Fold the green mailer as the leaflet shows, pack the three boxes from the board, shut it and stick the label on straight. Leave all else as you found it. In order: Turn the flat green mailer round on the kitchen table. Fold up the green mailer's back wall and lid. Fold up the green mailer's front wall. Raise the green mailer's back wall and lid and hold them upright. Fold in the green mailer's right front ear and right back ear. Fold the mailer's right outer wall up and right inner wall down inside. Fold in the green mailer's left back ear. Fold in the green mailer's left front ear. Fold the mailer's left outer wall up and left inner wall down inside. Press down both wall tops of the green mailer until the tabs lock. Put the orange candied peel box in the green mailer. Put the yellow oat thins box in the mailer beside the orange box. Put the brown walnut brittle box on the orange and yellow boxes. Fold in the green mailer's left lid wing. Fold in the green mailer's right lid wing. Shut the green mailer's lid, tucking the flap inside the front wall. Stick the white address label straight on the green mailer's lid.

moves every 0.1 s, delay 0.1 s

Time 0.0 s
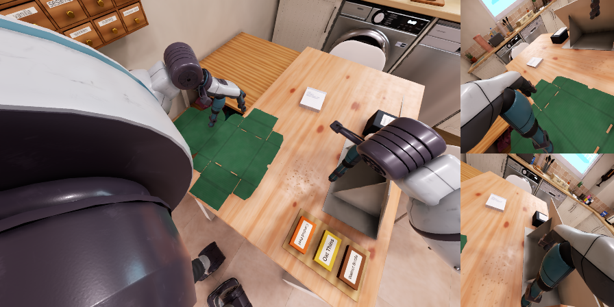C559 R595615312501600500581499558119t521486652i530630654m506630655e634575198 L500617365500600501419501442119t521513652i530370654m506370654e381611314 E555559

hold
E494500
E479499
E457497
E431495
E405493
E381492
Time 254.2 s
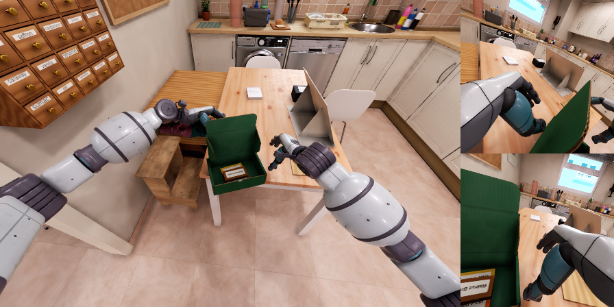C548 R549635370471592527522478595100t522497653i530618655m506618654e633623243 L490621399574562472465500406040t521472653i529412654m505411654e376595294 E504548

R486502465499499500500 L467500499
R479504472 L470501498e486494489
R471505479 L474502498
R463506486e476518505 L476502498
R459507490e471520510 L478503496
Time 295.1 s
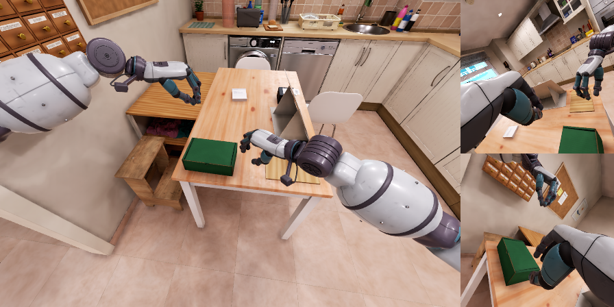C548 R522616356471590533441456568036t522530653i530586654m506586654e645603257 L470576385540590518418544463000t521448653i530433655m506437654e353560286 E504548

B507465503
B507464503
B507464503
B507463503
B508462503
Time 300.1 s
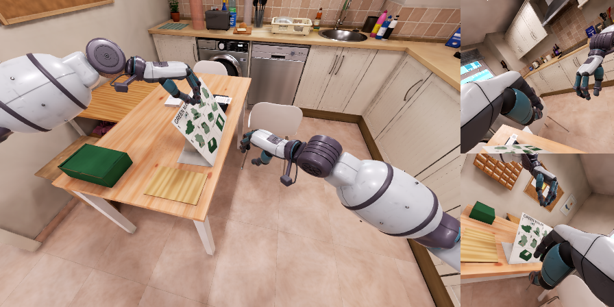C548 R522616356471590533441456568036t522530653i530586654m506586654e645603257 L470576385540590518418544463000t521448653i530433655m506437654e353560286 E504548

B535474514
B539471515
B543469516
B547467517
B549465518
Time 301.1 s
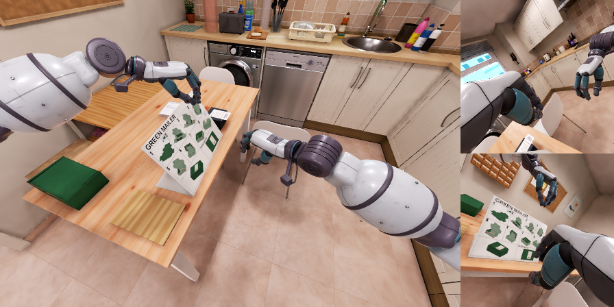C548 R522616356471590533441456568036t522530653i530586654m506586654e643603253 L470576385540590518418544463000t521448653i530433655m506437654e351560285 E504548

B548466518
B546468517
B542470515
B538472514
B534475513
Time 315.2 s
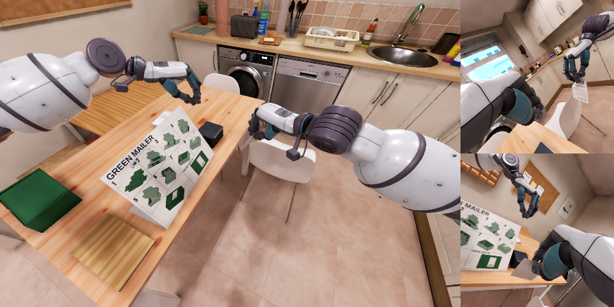C548 R525594361473588538448453572000t522550652i530565654m506566653e651586267 L470576385540590518418544463000t521448653i530433655m506437654e353560286 E504548

R500499499
hold
hold
B499501499
B495504498
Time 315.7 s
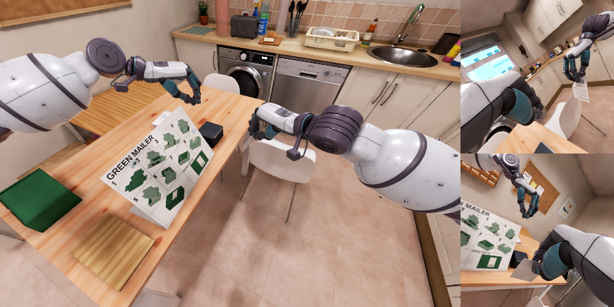C548 R525593361473588538448453572000t522550652i530565654m506566653e651585266 L470576385540590518418544463000t521448653i530433655m506437654e353560286 E504548

B489508496
B482512495
B476517493
R499498497501500500500 B472521491
B467524488
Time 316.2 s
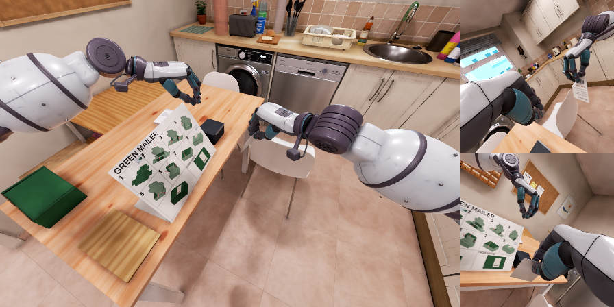C548 R525593361472588538448453571000t522550652i530565654m506566653e651585266 L470576385540590518418544463000t521448653i530433655m506437654e353560286 E504548

R499500500 B463527487
B459530486
B455533485
B452535484
B450537483
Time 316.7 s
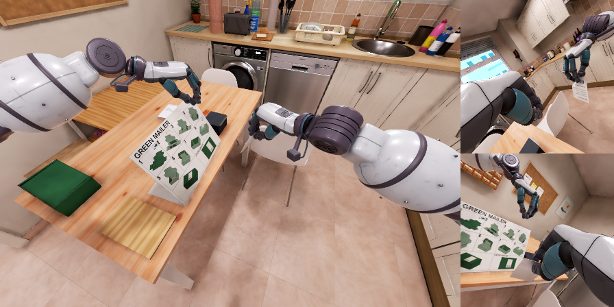C548 R525593361472588538448453571000t522550652i530565654m506566653e651586266 L470576385540590518418544463000t521448653i530433655m506437654e353560286 E504548

B449538482
B448539482
B448539482
B448539483
B449538483
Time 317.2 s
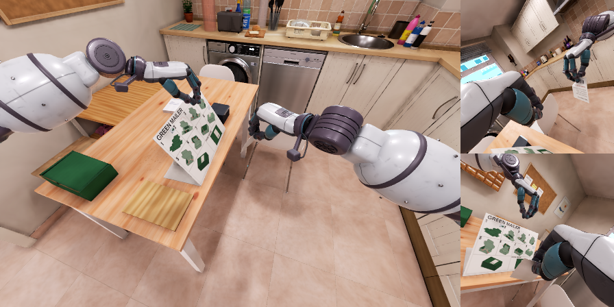C548 R525593361472588538448453571000t522550652i530565654m506566653e651586266 L470576385540590518418544463000t521448653i530433655m506437654e353560286 E504548

B451536483
B453534484
B456532485
B460530486
B464527487
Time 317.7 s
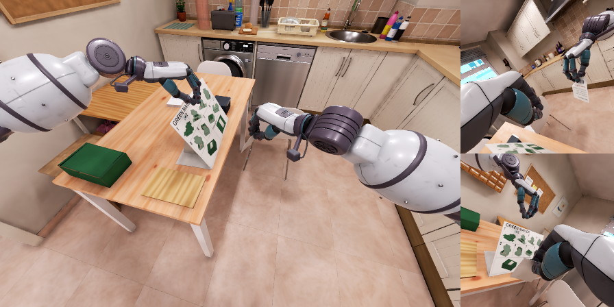C548 R525593361472588538448453571000t522550652i530565654m506566653e651586267 L470576385540590518418544463000t521448653i530433655m506437654e353560286 E504548

B468523489
B473519491
B479516493
B484512495
B490507497
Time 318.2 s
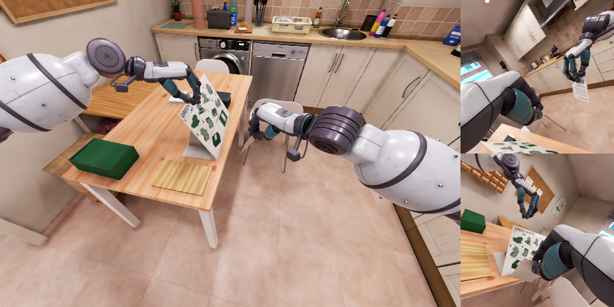C548 R525593361472588538448453571000t522550652i530565654m506566653e651586267 L470576385540590518418544463000t521448653i530433655m506437654e353560287 E504548

B496503499
hold
B500502499
B499505499
B498508499
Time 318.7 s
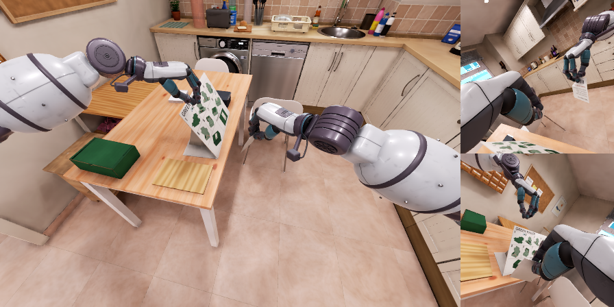C548 R525594361472588538448453571000t522550652i530565654m506566653e651586266 L470576385540590518418544463000t521448653i530433655m506437654e352560285 E504548

B498510499
B498512499
B497513498
B497515498
B497517498
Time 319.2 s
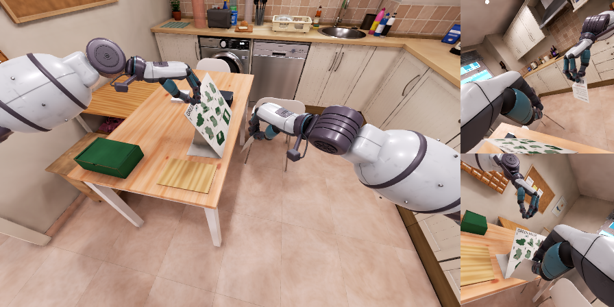C548 R525594361472588538448453571000t522550652i530565654m506566653e651586266 L470576385540590518418544463000t521448653i530433655m506437654e353560286 E504548

B497520498
B497522497
B496523497
B496524497
B496526497
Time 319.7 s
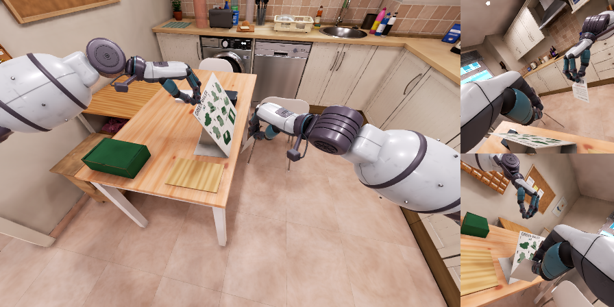C548 R525593361472588538448453571000t522550652i530565654m506566653e651586266 L470576385540590518418544463000t521448653i530433655m506437654e353560286 E504548

B495528496
B495530496
B495531496
B494533496
B494534496
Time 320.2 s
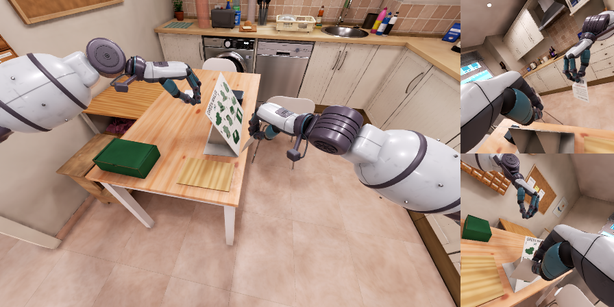C548 R525593361472588538448453571000t522550652i530565654m506566653e651586266 L470576385540590518418544463000t521448653i530433655m506437654e353560286 E504548

B494535496
B494535496
B494537495
B494538495
B494538495
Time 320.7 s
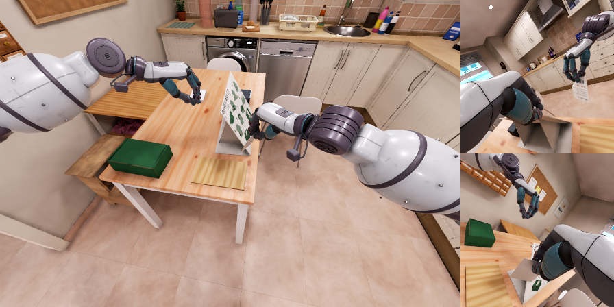C548 R525593361472588538448453571000t522550652i530565654m506566653e651586266 L470576385540590518418544463000t521448653i530433655m506437654e353560286 E504548

B494539496
B493540495
B493540495
B493540495
B494540495
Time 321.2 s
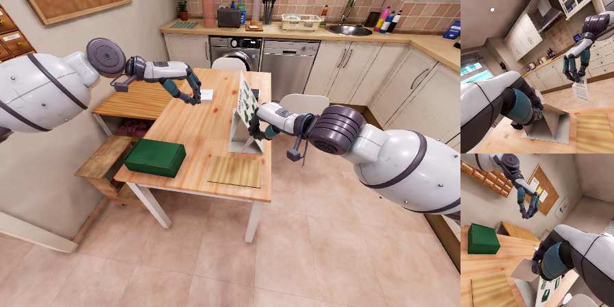C548 R525593361472588538448453571000t522550652i530565654m506566653e651586266 L470576385540590518418544463000t521448653i530433655m506437654e353560286 E504548

B494541495
B493541495
B493541495
B493540495
B493539495
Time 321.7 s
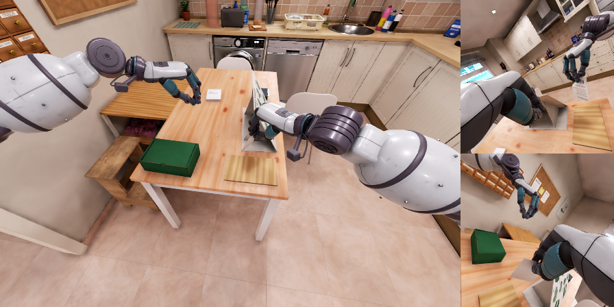C548 R525593361472588538448453571000t522550652i530565654m506566653e651586266 L470576385540590518418544463000t521448653i530433655m506437654e353560286 E504548

B494539495
B494539495
B494538495
B494537496
B494536496
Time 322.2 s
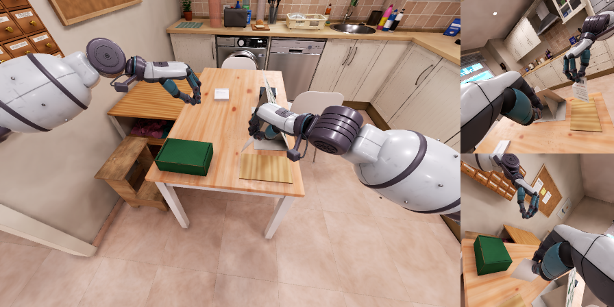C548 R525593361472588538448453571000t522550652i530565654m506566653e651586266 L470576385540590518418544463000t521448653i530433655m506437654e353560286 E504548

B494535496
B494534495
B494533496
B495532496
B495530496
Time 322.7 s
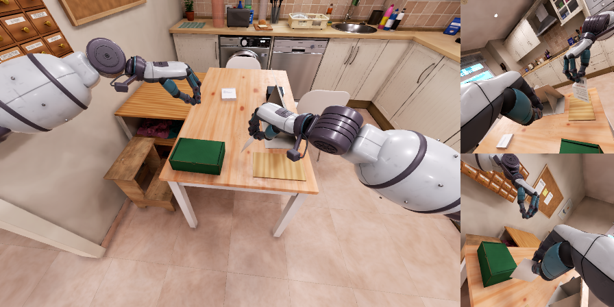C548 R525593361472588538448453571000t522550652i530565654m506566653e651586266 L470576385540590518418544463000t521448653i530433655m506437654e353560286 E504548

B495529496
B495527497
B496525497
B496524497
B496522497
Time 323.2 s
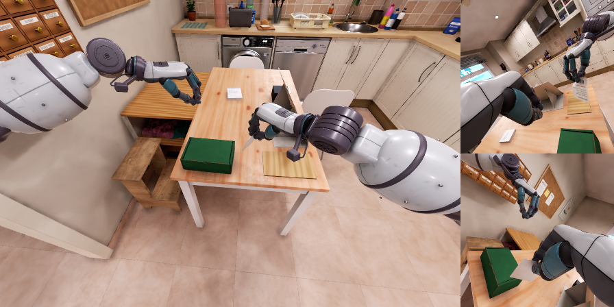C548 R525593361472588538448453571000t522550652i530565654m506566653e651586266 L470576385540590518418544463000t521448653i530433655m506437654e353560286 E504548

B497520498
B497518498
B497516498
B498514498
B498512499
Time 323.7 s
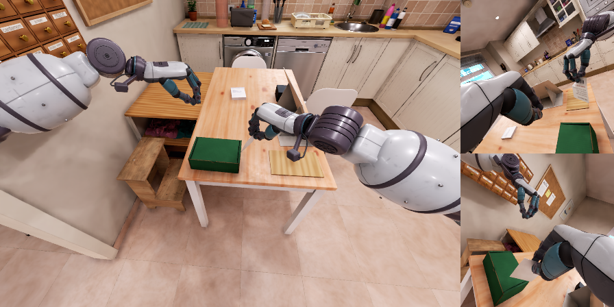C548 R525593361472588538448453571000t522550652i530565654m506566653e651586266 L470576385540590518418544463000t521448653i530433655m506437654e353560286 E504548

B498510499
B499508499
Rt501506498m500496498 B499506499
B499504499
hold
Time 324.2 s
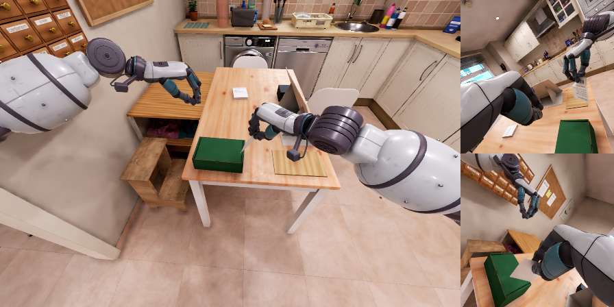C548 R525593361472588538448453571000t522550652i530565654m506566653e651586266 L470576385540590518418544463000t521448653i530433655m506437654e353560286 E504548

hold
hold
E502498
E509492
E515487
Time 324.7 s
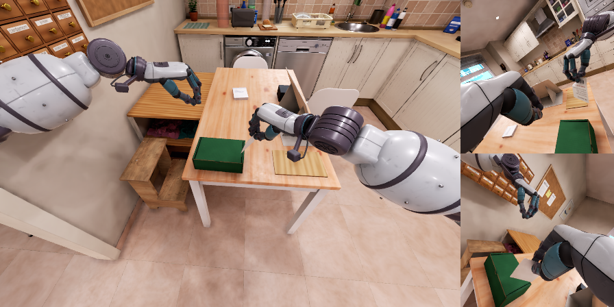C547 R526594361473588538449453572000t522549652i530564654m506566653e651586264 L472576385540590518418544464000t521448653i530433655m506437654e353560287 E505547

hold
hold
hold
hold
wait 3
R493505506504506502500 L495507505500502501500
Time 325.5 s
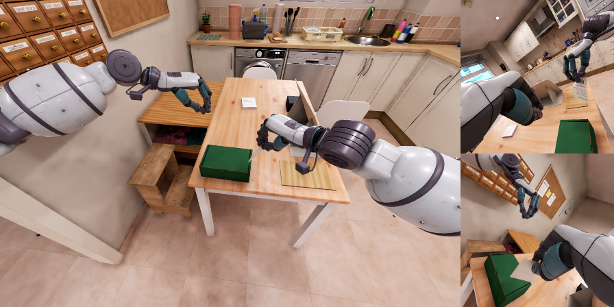C545 R532594359474588540452453574000t522549652i530564654m506566653e653587258 L478577386541590516416544467000t521448653i530433655m506437654e356561293 E507545

R486510511507512503500 L490515511499504502500
R483513514508514504500t500508498i500493498 L487519515499504503500
R483511515510514504500t501510497i500492497m500496498 L486518515499504503500
R483512514510515504500t501512496i499491496 L487517513499504503500
R483512513510515504500t501513495m501495497 L488517512500504503500
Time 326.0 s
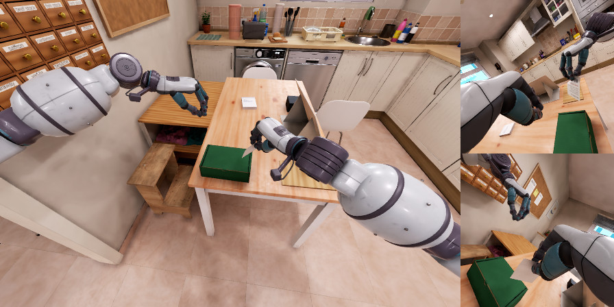C545 R525599366479581555471441575000t522550653i530564654m505566653e636610259 L473585391538592512412540472000t521448653i530433655m506437654e359565296 E507545

R483511514510515504500i499491496e453547498 L488516513500504503500
R483512514509515504500i500490496e451544497 L488517513499504503500
R483513515509515504500e447542494 L488517514499505503500
R483513515510515504500e445539493 L487518514500505503500
R483512514510515504500e444535493 L487517513500504503500
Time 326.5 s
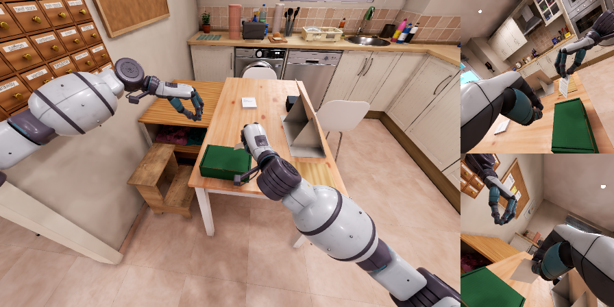C545 R516605374490569572496428569000t522550652i531564654m506566653e610633257 L466594398534594508409535480000t521448653i530433655m506437654e364568300 E507545

R482513514510515504500e444531493 L488518512499504503500
R482512514510515504500e444525495 L488516513499504503500
R482513515509515504500e445521496 L488517514499504504500
R484513515508514503500e449516499 L489518513500504504500
R485513513508513503500e457511500 L493519510500503503500
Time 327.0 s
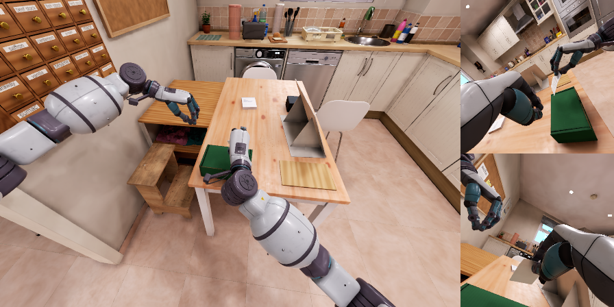C545 R508611382506556583519418554000t522550652i531564654m506566653e582645254 L458604405529596504405530487000t521448653i530433655m506437654e370570305 E507545

R490515509506509502500 L499520506499502503500
R494516506503504501500 L505520502500501504500
R499517505 L510522499500500504500e505503504
R501517504t500507498i499494498m500496499 L512522498500500503500e505503503
R501518504 L512522498500500503500
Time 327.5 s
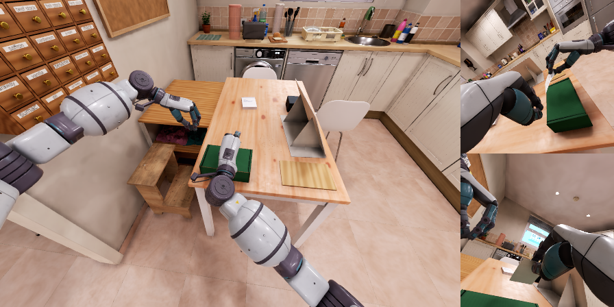C545 R504619387513550585527415546000t522550652i531564654m506566653e574647253 L460615407524597502404524489000t521448653i530433655m506437654e374573308 E507545

R500516504 L511521498500500503500
R500511502500501500500m500497498 L507514499
hold
hold
hold
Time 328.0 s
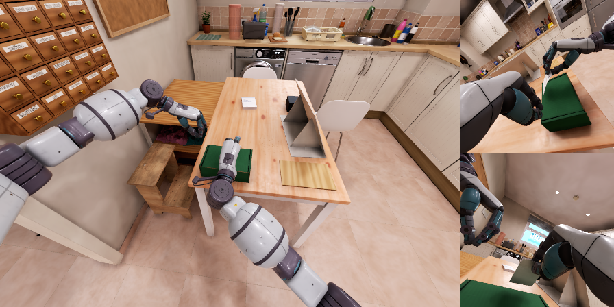C545 R504624388514550586527415545000t522549653i530564654m506565653e573648252 L463623407521598502403521489000t521448653i530433655m506437654e376575309 E507545

hold
hold
R501500501
hold
R500500501
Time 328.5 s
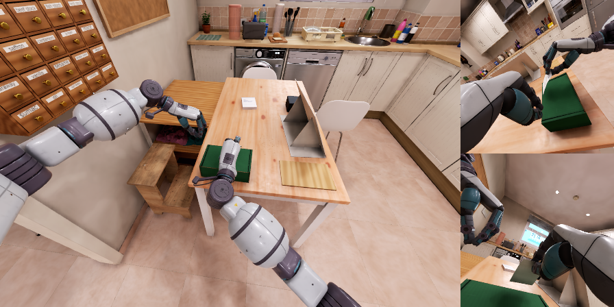C545 R505624388514550585527415545000t522549653i530564654m506565653e573648253 L463622407521598502403521489000t521448653i530433655m506437654e376575309 E507545

hold
hold
hold
R500505501500500503500
R499510502500500505500
R499511502500499504500e500501499
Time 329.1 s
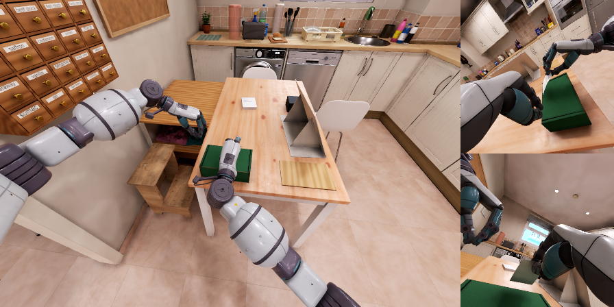C545 R504627389512551585530416545000t522549653i530564654m506565653e572648252 L463622407521598502403521489000t521448653i530433655m506437654e376575309 E507545

R499508501500499503500e502500500
R500506500
R500504500
R500504500
R500504500
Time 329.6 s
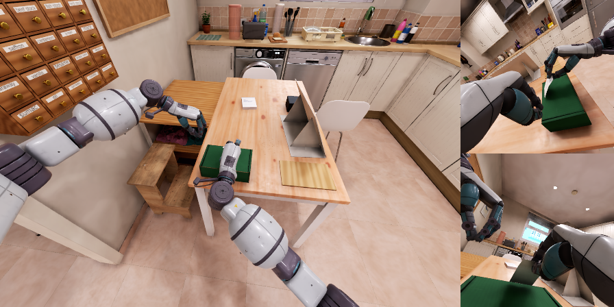C545 R504630389510551586532417545000t522549653i530564654m506565653e573648252 L463622407521598502403521489000t521448653i530433655m506437654e376575309 E507545

R500504500 L501501500500500501500
R500503499 L502501500
R500503499 L506502501500501502500
R499504498 L511503502500502504500
R499504497 L516505502500504506500
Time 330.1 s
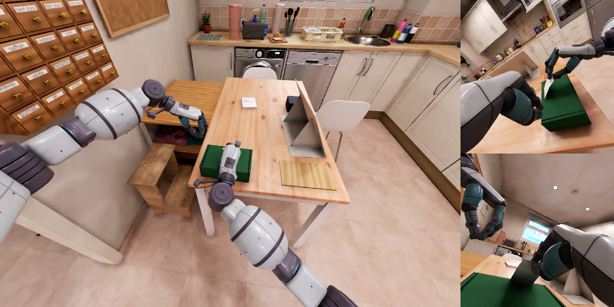C545 R504632389510551586532417546000t522549653i530564654m506565653e573649251 L466623408518598502402518491000t521448653i530433655m506437654e378575311 E507545

R500505496 L520507502499504507500
R500505496 L521507501499504506500
R500505497 L521507501500503505500e516496513
R500505497 L521509499500502504500
R499505497 L521509498
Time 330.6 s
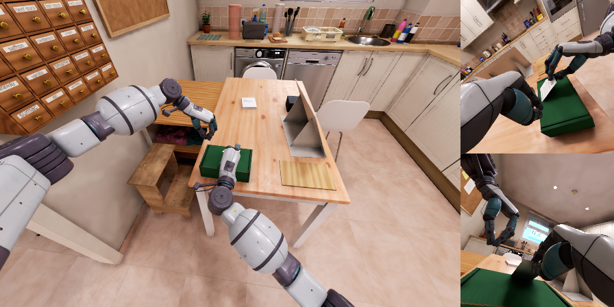C545 R504634386510551586532417545000t522549653i530564654m506565653e573649249 L476627408507600500400507497000t521448653i530433655m506437654e387573318 E507545

R499506497 L522511497
R499506497 L522512497
R500506497 L522511496
R500505497 L521509496
R500504498 L512506498
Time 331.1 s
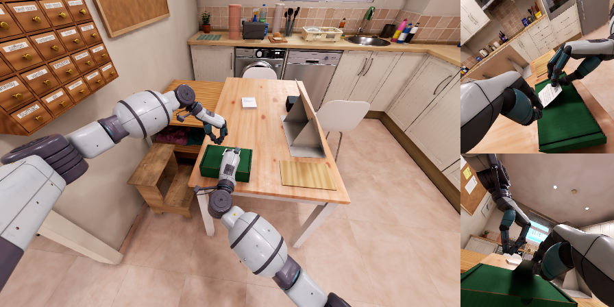C545 R504637385510551586532417545000t522549653i530564654m506565653e573650247 L488633406507600500400507497000t521448653i530433655m506437654e393577320 E507545

hold
L500500500
hold
hold
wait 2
L500500499
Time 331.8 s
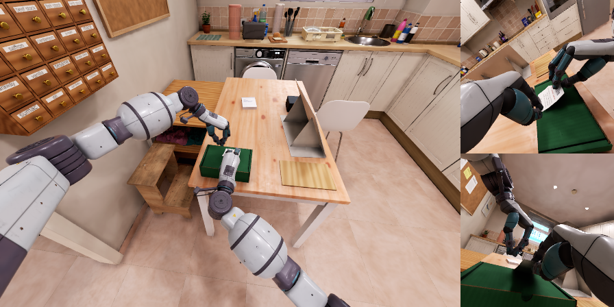C545 R503638385510551586532417546000t522549653i530564654m506565653e573650247 L489634406507600500400507497000t521448653i530433655m506437654e393578320 E507545

hold
hold
Rt500509497i499493497m500498499
hold
L507503499
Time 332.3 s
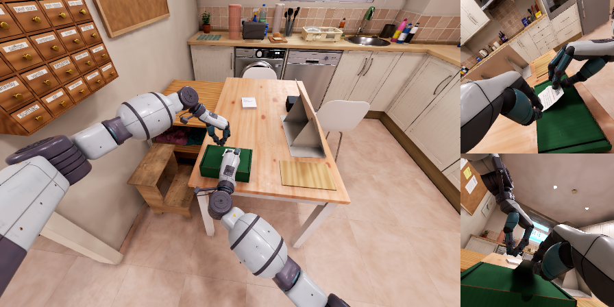C545 R504638385510551586532417546000t521549653i530564654m505566653e573650247 L489634406507600500400507497000t521448653i530433655m506437654e393578320 E507545

L519508498e511501506
L528512497500501501500
L529512497
L524512497
R500500501 L515512497
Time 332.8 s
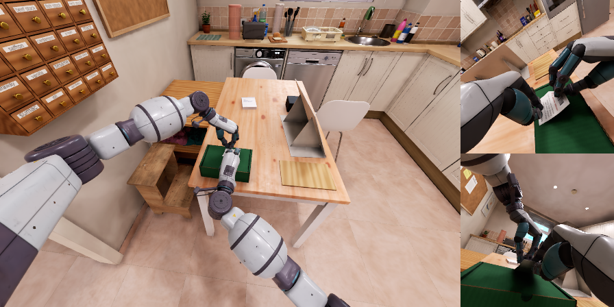C545 R503638385510551586532417546000t521549653i530564654m505566653e573650247 L500639405506600500400506498000t521448653i530433655m506437654e399579323 E507545

L508511498
R500501501 L503510499
R500501501 L502508500
R500501502 L501506500
R500501502 L500505500
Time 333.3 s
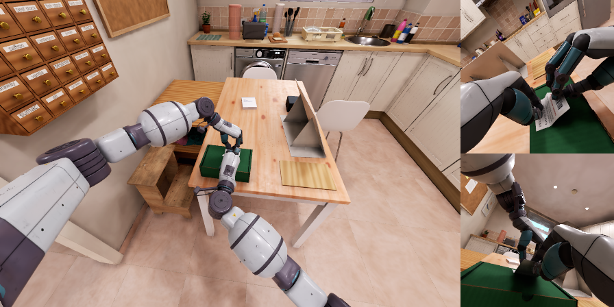C545 R504638385510551586532417545000t521549653i530564654m505566653e573650247 L504644404507600500400507498000t521448653i530433655m506437654e403583323 E507545

Re502499503 L500505500t501493498i499505498m500501499
R500501501 L500506500t501492498m500502499
Lt502484494i499511495m500505498
R500501501 Lt503477491i499516493m500507497
hold
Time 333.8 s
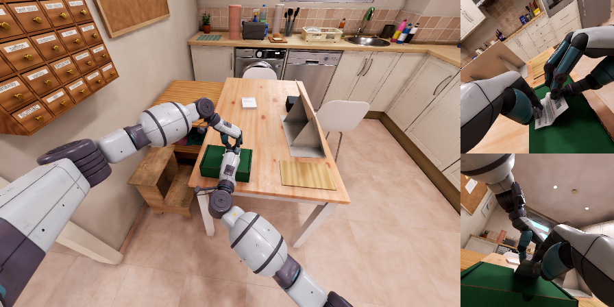C545 R504638386510551586532417545000t521549652i530564654m505566653e573650248 L504644405506600500400506498000t521446652i530434654m506438653e403583323 E507545

Lt503479491i500514494
Lt502484492i501511495m501504498
Lt501491495i501506497m500501499
R500501502
Lt502482492i499511495m500504498
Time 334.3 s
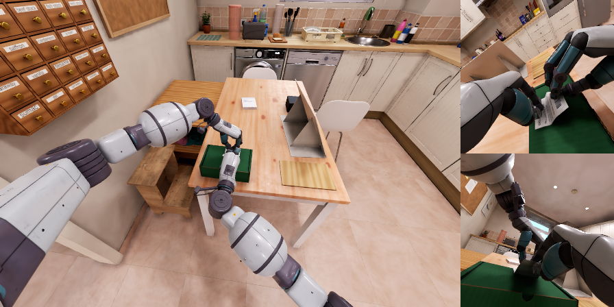C545 R504638386510551586532417545000t521549652i530564654m505566653e573650248 L504645405506600500400506498000t521446651i531434654m505438653e403583323 E507545

Lt502481491i499512495m501505497
Rt501510497i500492497m501497499 Lm501505498
Rt501512496i500491496
Rt501509497i500493497 Lt502482492
Rt500503499i499497499m500499499 Lt502481493i497512495
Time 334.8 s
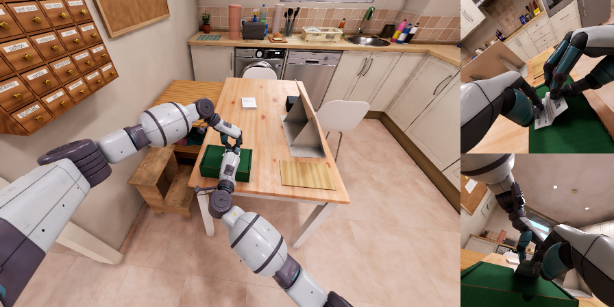C545 R504638386510551586532417545000t522550652i530564654m506566653e573650248 L504645405507600500400507498000t521445650i533436653m506439653e403583323 E507545

R501500501t500499500i499500500m499500500
R501499501i499501500m499501500 Lt503481493
R501499501t500499500i500501500 Lt503481492i497514494
R501499501t500499500i500502500m500502500 Lt503481492
R501499500t500497500i500503500m500504500
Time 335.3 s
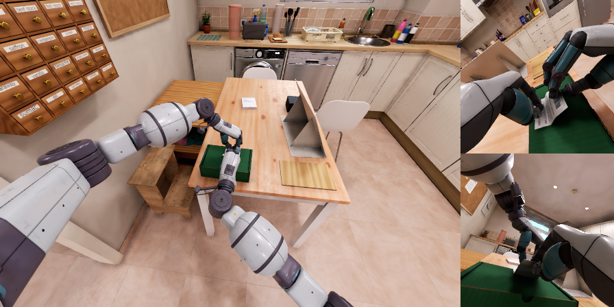C545 R504638386510551586532417545000t522548653i529566654m505567653e574650248 L504645404507600500400507498000t521444651i530434654m506439653e403583323 E507545

Rt499492500i500509500m500507500 Lt504480492m501505497
Rt499487500i500512501m500511501 Li499516494
R501501500t499482500i500514501m500512501
R501501500t500480500i500513501m501513501
Rt501481499i500510500m501510500
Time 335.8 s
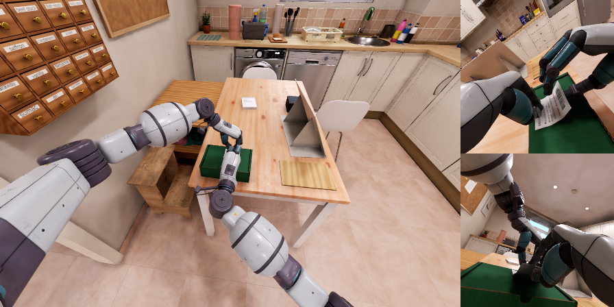C545 R504638386510551586532417545032t520529653i529582655m505582654e574650248 L504645404507600500400507498000t520444651i530434655m506438653e403583323 E507545

R500501500t502487499
Rm500503500
R500500499t502498500
R500500497t502502500i500501500
R499501494t502504501
